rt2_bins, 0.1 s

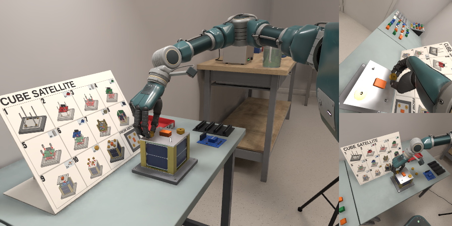R 527 -75 124, 1 0 -100, 33 94 0, 16, tips 14 33 123, 24 65 125, 6 62 125, -10 42 56, -22 41 51. Base. Camera 269 620 420, 26 -91 -31, -96 -27 -1

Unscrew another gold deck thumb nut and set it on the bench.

0 128 128 128 128 128 160 252 128 128 128 128 128 128 128 128 128 128 128 128 128 128 128 128 128 128
